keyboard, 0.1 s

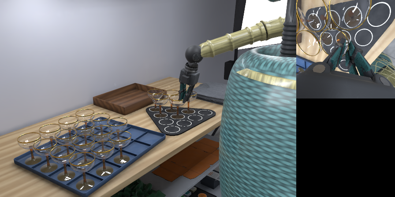R 166 511 1427, -18 97 15, 80 23 -56, 11. Camera 631, -1 34 94, 100 3 0

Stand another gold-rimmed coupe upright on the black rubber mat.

> z24
